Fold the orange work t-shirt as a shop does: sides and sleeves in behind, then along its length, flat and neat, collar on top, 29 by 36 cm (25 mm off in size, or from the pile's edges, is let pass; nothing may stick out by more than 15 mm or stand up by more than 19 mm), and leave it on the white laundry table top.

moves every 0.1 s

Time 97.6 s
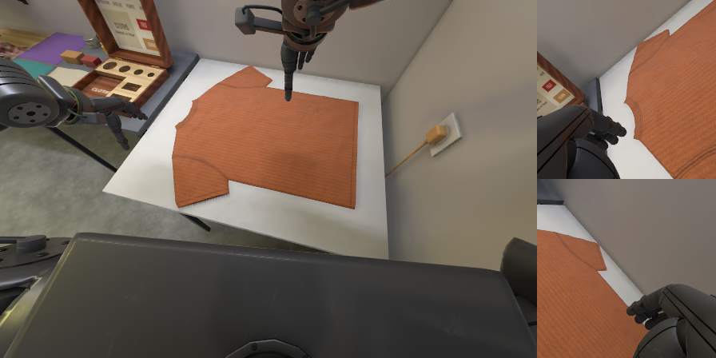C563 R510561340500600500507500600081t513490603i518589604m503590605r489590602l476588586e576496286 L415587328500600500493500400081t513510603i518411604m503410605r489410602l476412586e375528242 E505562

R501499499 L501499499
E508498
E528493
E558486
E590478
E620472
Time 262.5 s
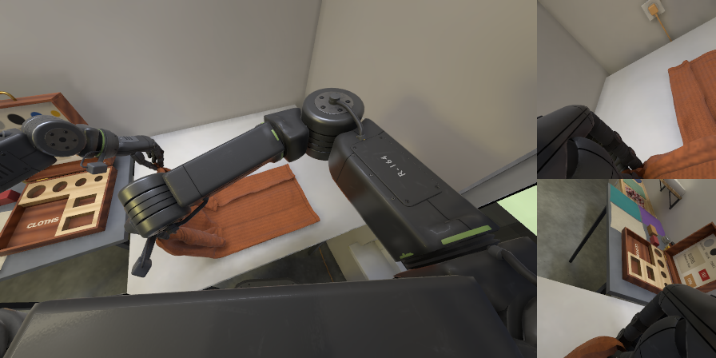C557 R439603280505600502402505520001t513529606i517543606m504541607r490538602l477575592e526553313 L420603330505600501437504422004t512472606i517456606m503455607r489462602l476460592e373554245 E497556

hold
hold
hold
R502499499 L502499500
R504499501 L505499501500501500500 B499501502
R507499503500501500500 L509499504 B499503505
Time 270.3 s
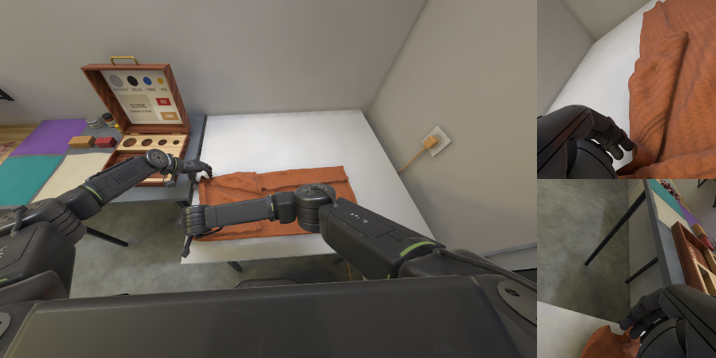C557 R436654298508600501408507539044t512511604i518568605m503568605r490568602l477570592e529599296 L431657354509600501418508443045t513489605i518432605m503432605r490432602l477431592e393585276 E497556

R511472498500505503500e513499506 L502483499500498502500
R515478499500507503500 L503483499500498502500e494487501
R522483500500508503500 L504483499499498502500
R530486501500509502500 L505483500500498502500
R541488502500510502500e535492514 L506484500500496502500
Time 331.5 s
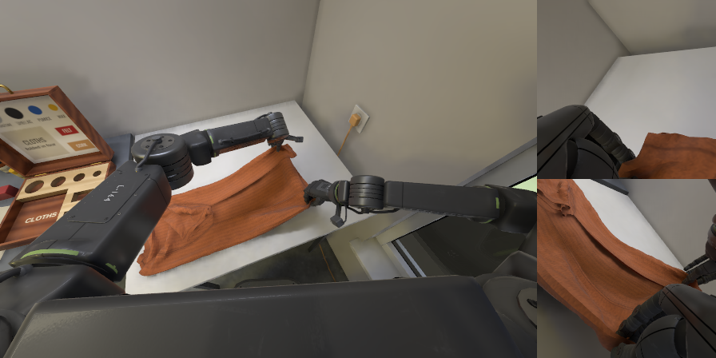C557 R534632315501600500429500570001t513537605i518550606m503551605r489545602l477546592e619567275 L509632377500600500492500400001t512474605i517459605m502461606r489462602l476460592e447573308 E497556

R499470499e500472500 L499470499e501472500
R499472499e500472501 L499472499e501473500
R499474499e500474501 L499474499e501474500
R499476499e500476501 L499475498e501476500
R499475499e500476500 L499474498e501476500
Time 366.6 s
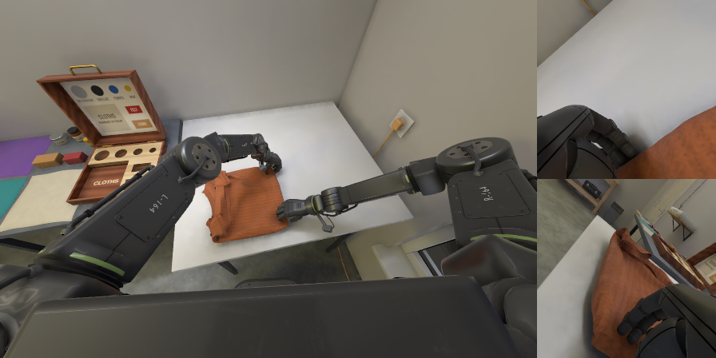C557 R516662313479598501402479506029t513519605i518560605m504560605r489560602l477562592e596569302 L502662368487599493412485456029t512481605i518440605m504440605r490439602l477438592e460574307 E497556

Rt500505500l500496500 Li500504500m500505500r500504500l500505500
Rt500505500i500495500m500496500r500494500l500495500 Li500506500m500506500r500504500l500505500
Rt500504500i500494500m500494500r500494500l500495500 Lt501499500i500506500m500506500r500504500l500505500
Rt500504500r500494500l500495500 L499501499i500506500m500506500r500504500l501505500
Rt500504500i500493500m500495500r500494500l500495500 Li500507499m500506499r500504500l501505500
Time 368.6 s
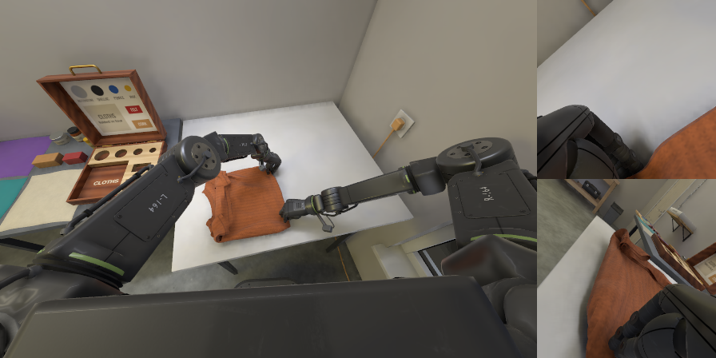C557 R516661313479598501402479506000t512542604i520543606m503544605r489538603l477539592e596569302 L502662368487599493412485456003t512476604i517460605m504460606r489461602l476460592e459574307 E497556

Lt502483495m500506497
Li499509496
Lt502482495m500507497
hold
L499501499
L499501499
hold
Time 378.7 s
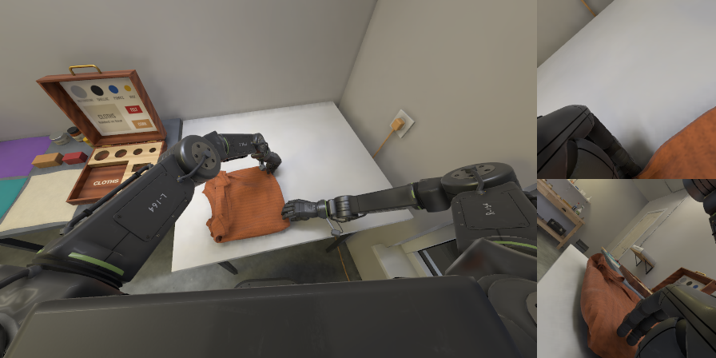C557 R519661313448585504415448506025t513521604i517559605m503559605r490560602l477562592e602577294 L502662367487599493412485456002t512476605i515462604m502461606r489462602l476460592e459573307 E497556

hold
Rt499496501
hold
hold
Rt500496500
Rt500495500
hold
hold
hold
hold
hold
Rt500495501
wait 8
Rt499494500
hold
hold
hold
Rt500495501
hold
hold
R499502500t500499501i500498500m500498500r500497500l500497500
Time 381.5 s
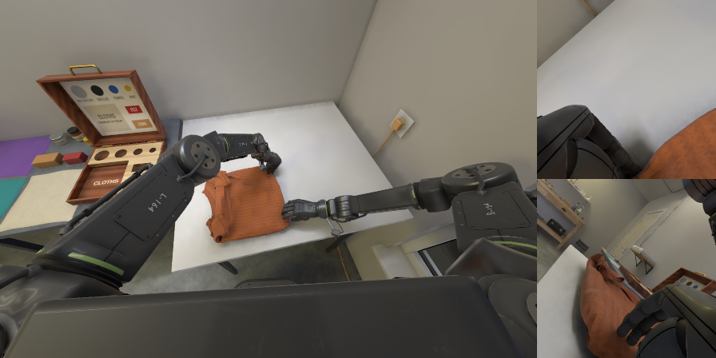C557 R519660313448585504415448506027t513519604i517559605m503559605r490560602l477562592e602577294 L502661368487599493412486456002t512476605i515462604m502461606r489462602l476460592e459573307 E497556

R499503500t500503500i500496500m500495500r500495500l500495500
R499504500t500504500i500496500r500495500l500495500
R498505499t500504500i500496500m500495500r500495500l500495500
R498504499t500503500i500495500m500495500r500495500l500494500
Rm500495500r500495500l500494500
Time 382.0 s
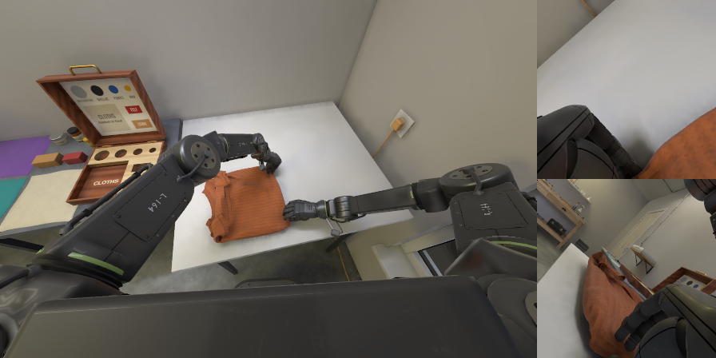C557 R519662313448585504415448506012t513528604i517553605m503552605r490552602l476553592e601577294 L502662368487599493412486456002t512476605i515462604m502461606r489462602l476460592e459573307 E497556

R499502499t500501501i500495500m500495500r500495500l501494500
R499502499t500501501i500495500m500495500r500495500l501494500
Rt499501501i500495500m500495500r500495500l500494500
Rt499502501i500494500m500494500r500495500l500494500
Rt499503501i500494500m500494500r500495500l500494500
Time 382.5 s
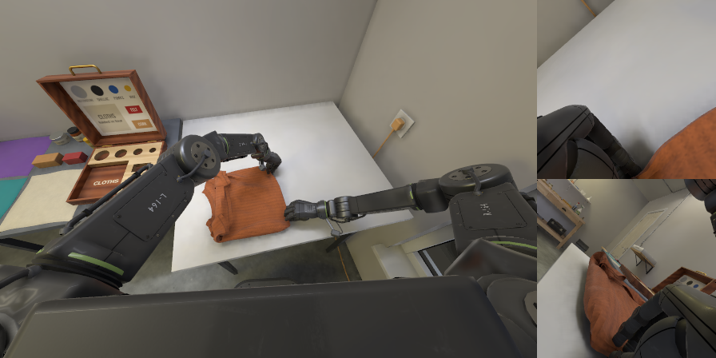C557 R519662313448585504415448506002t513532604i518547606m503546606r490545602l476544592e601578294 L502661368487599493412486456002t512476605i515462604m502461606r489462602l476460592e459573307 E497556

Rt500503500i500493499m500493499r500495500l500495500
Rt500505500i500492498m500493499r500495500
Rt500506500m500494499r500496500
Rt500505498i499495498m500497498
Rt501512495i499490496m501494497
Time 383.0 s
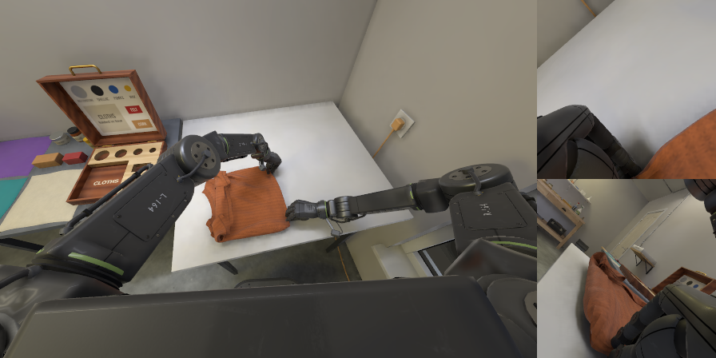C557 R519662313448585504415448506000t513533605i518544606m503541606r490539603l476540592e601578294 L502661368487599493412486456002t512476605i515462604m502461606r489462602l476460592e459573307 E497556

Rt501518493i498487495m501493497
hold
Rt502519493
hold
hold
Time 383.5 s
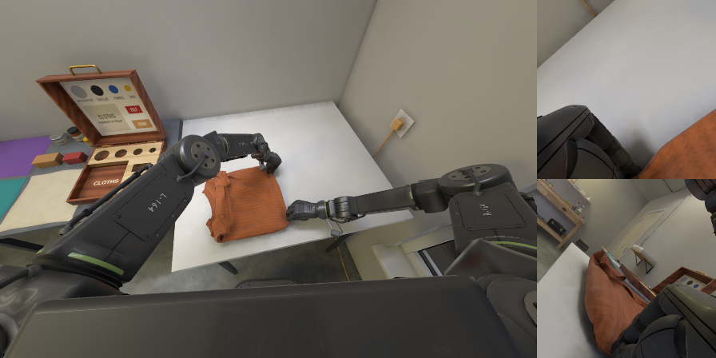C557 R519662313448585504415448506000t511537604i515541605m503538605r490538602l476540592e601578294 L502661367487599493412486456002t512476605i515462604m502461606r489462602l476460592e459573307 E497556

R498497499500500499500 L498497499
R498493499500500497500 L498494498
R497489499499500495500 L498490499501500499500
R497486499499500493500 L498487499501500498500
R497484499499500492500 L498485499501500497500e488488504
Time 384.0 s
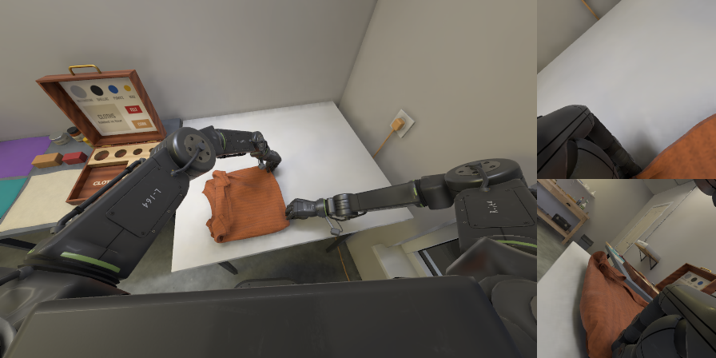C557 R518659313452588503413452506000t511537604i515542605m503538606r490538602l476540592e602575295 L502659367488599494411487455002t512476605i515462604m502461606r489462602l476460592e457570308 E497556

R497484498499500492500 L498484498501500498500e486489504
R497485498500500493500 L499486498501500498500
R497488498500499494500 L499488499
R498492499t502500500i502499500m500502500r500501500 L499492498
R499496499m500504500r500504500l501504500 L499495499500500499500
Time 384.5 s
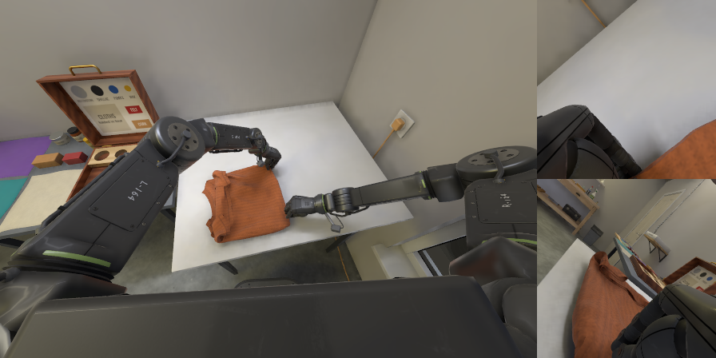C557 R518654313461592503408461506000t512536605i517543606m503539606r490539602l476540592e603568296 L502654367490599495411489455002t512475605i515462604m502461606r490462602l476460592e453565309 E497556

Ri502499500
Rt501502499i500498499
Rl500501500
Rt501503499i500497499 L499499498
Rt501505499i500496499m500499499
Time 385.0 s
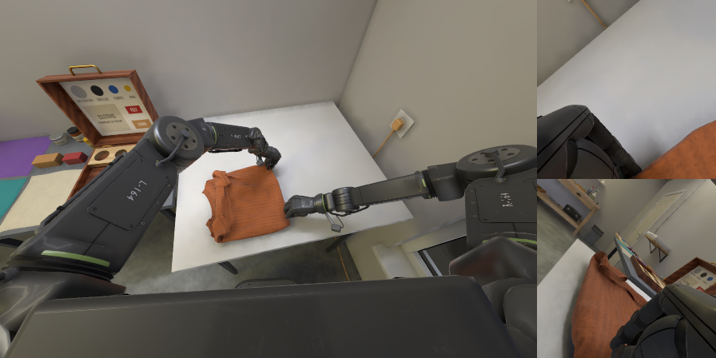C557 R518654313461592502408461506000t512536604i518544606m503541605r490542602l477544592e603568296 L502654367491599495411490455002t512475605i515462604m502461606r490462602l476460592e452565309 E497556

hold
Rt501504499
Rt501502499i499497499m501500500
Rt500501499i500498499
hold
Rt500503499 L499499499501500500500
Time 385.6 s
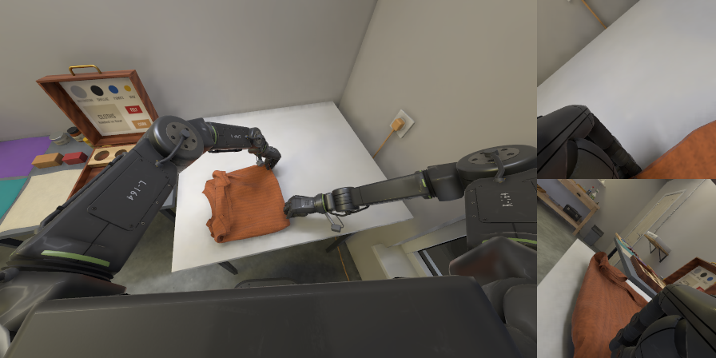C557 R518654313461592502408461506000t512535604i518542605m504541605r490542602l477544592e603568296 L502654367491599495411490455002t512475605i515462604m502461606r490462602l476460592e452565309 E497556

hold
hold
Rt500503499
hold
Rt500502499
hold
Rt500503499
hold
hold
hold
hold
Ri500501500
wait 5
Rt500503498
Ri501501500
hold
Rm500499500
R500499499500500499500t500501499i501503500m500501500r500502500l499502500
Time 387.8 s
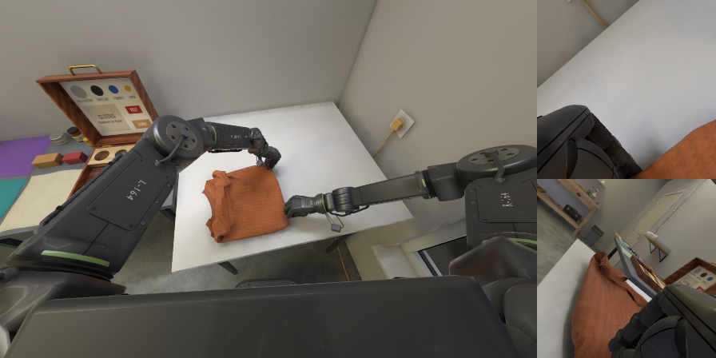C557 R518654313461592502408461506000t512535603i519541605m504541605r490542602l477544592e603568296 L502654368491599496411490455002t512475605i515462604m502461606r490462602l476460592e452565309 E497556

R501499499500501497500t499491501i501511502m499509501r499508500l498508501
R502498500500501496500t499481501i502520502m499518501r500517500l499516501
R503498500499500494500t500479501i500522501m500520501r500519500l500518500
R503498501499500493500t501486500i500517500m500515500
R503499501499500492500i498508498l501507499
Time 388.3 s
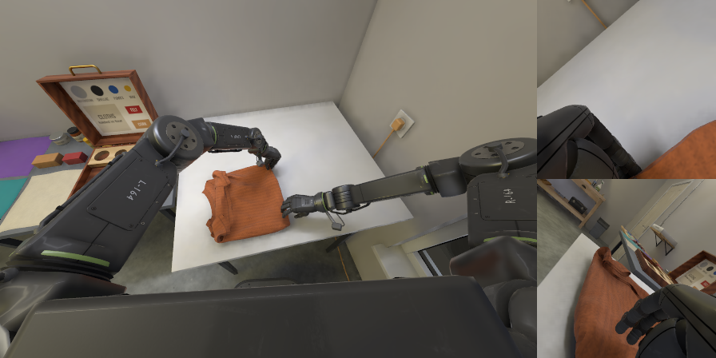C557 R519654313468595502405468506036t512515604i520564607m503562606r490563602l476563592e602565298 L502654368491599496411490455002t512475605i515462604m502461606r490462602l476460592e452565310 E497556

R504499501500500492500m500503499l501504499
R504498500500500492500
R504498500500500492500
R503498500499500493500t500501500
R502499500499500495500t501501500i499499500
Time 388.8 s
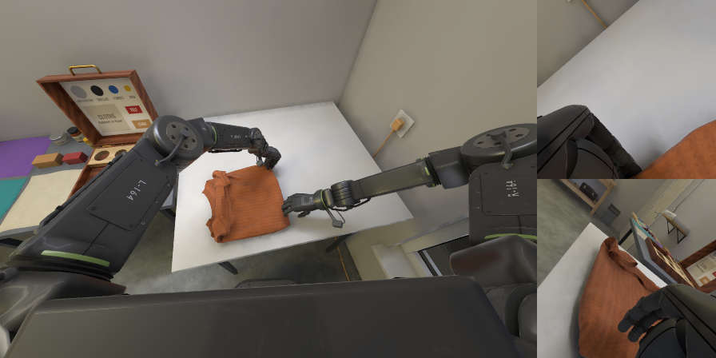C557 R522653314479598501403479507038t512514604i518565606m503564605r490564602l477566592e600560300 L502654368491599496411490455002t512475605i515462604m502461606r490462602l476460592e452565310 E497556

hold
hold
L500499498
hold
hold
R499499499
hold
hold
R499499498
hold
hold
R499499499
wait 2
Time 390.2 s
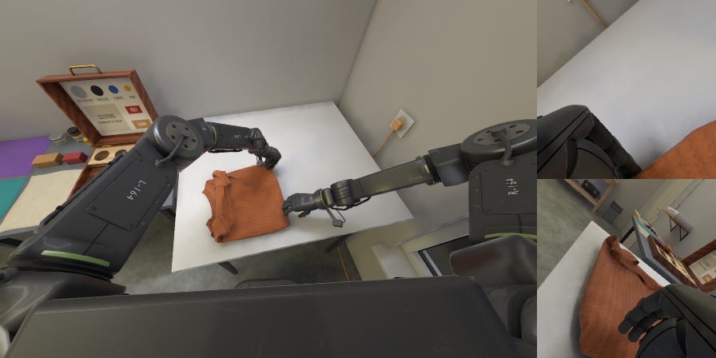C557 R522653314480598501402480507037t513515604i517564606m503564605r490564602l477566592e600559301 L502654367491599496411490455002t512475605i515462604m502461606r490462602l476460592e452565309 E497556

R499502499
R499505499
R498507499
R498508499501500499500
R498508499
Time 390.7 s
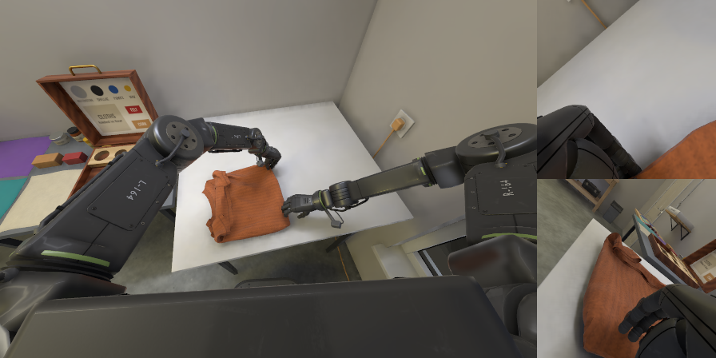C557 R522656314481598501402481507037t513515604i517564606m503564605r490564602l477566592e599561301 L502654367491599496411490455002t512475605i515462604m502461606r490462602l476460592e452565309 E497556

R498508499501499499500
R496507499
R494506498500500499500
R491505497
R490504497500500499500
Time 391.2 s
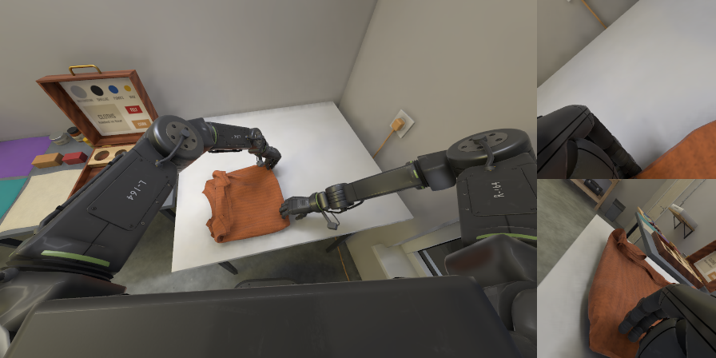C557 R520659313482598501402482506037t513515604i517564606m503564605r490564602l477566592e598564302 L502654367491599496411490455002t512475605i515462604m502461606r490462602l476460592e452565309 E497556

R489504497
R490504497
R492505497
R493504497
R494503498
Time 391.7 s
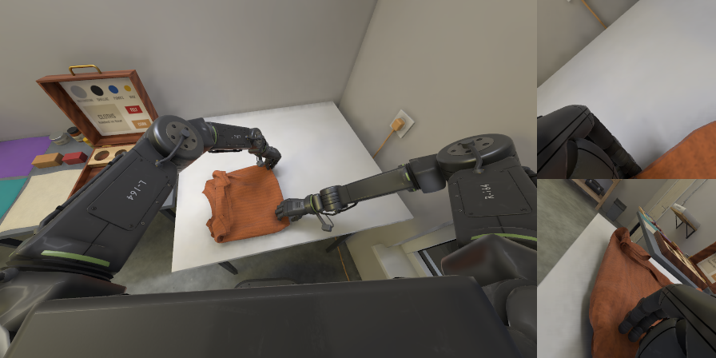C557 R516661313482598501402482506037t513515604i517563606m503564605r490564602l477566592e596567302 L502654367491599496411490455002t512475605i515462604m502461606r490462602l476460592e452565309 E497556

R494502498
hold
hold
R499500499
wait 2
Ri501500499
hold
R499501499
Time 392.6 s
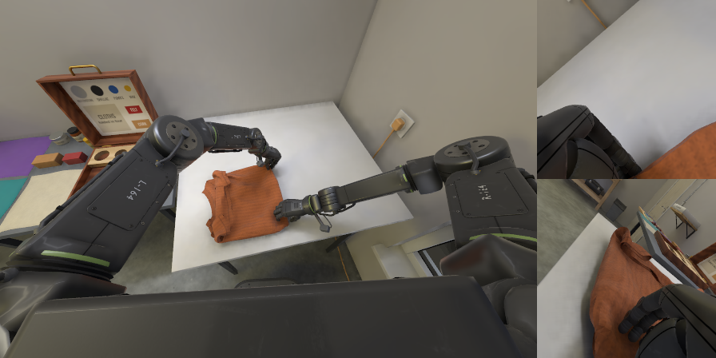C557 R515661312482598501402482506036t513515604i518563605m503564605r490564602l477566592e595569302 L502654367491599496411490455002t512475605i515462604m502461606r490462602l476460592e452565309 E497556

R499502498i500501500
hold
R499501498500501500500i500501501
hold
hold
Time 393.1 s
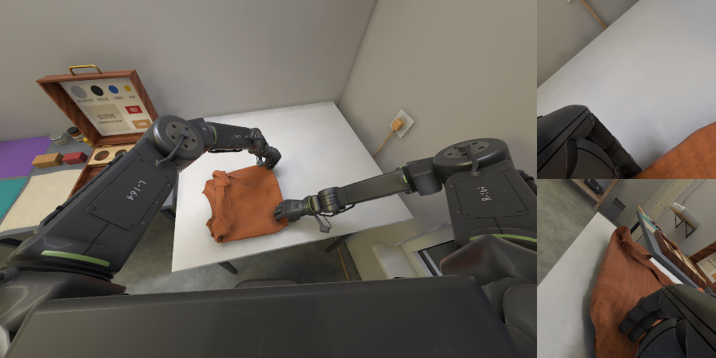C557 R515662312482598501402482507036t512515604i518564605m503564605r490564602l477566592e596569302 L502654367491599496411490455002t512475605i515462604m502461606r490462602l476460592e452565310 E497556

hold
R497501499500499503500t500503500i500497500m500498500r500497500l500497500
R496501499500499506500t500508500i500492500m500492500r500494500l500491500
R495501499501499507500t500504500i500496500m500496500l500494500
R496502500501500507500t501506499i500497499m500499500r500495500l500495500
R496502500501500507500t501511498i500494499m500498500r500495500l500496500
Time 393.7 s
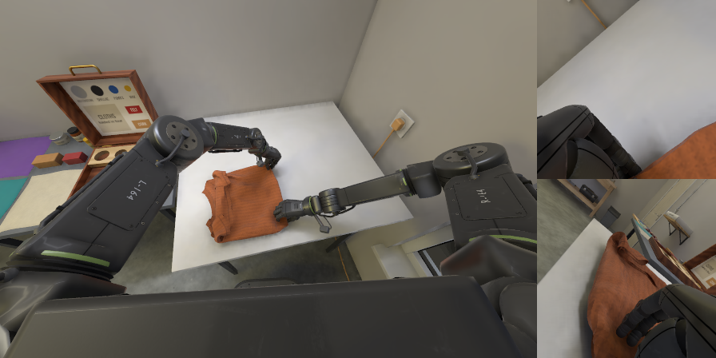C557 R514662312475597502403475506026t512520604i518558605m503559605r490558602l477559592e596572301 L502654367491599496411490455002t512475605i515462604m502461606r490462602l476460592e452565310 E497556

R496502499500500508500t502516496i500492498m500497499
R496501499500500507500t501513497
R498500499501500506500t501510497i499493498m500496499r500497500l500497500
R499500499501500504500t500506499
Rm500497500r500497500l500497500
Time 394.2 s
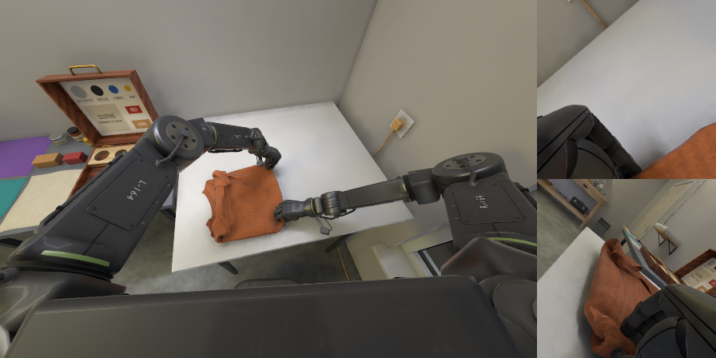C557 R512662312466594502406466506007t513533601i517551604m503554604r489553603l477554592e598575298 L502654367491599496411490455002t512475605i515462604m502461606r490462602l476460592e452565309 E497556

Rt501505499i500495499m500497500
Rt501506498i500494499m500497500r500497500l500498500
Rt501507498l500498500
Rm500497500r500497500l500498500
Rt501508497i500494498m500497499l500498500
R499500499r500497499l500498500
R499498499500500499500i500493498m500497499 L499498499
R500494499500500498500 L500495499500500499500
